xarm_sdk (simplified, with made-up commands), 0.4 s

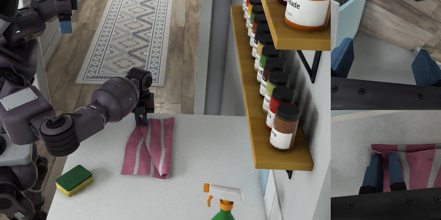R 681 -351 15, 1 0 -100, 98 -21 1, 13. L 456 -52 269, 0 0 -100, 0 100 0, 94. Camera 501 -1605 990, 17 79 -59, 98 -20 1
right.set_servo_cartesian([680.8, -351.0, 15.2, 179.3, 0.0, 78.1])
right.set_gripper_position(118)
left.set_servo_cartesian([455.6, -52.1, 269.3, -180.0, 0.0, 179.9])
left.set_gripper_position(850)

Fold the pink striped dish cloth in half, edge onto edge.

right.set_servo_cartesian([683.8, -352.0, 14.1, 179.2, 0.0, 78.1])
right.set_gripper_position(0)
left.set_servo_cartesian([456.1, -52.3, 269.1, -180.0, 0.0, 179.9])
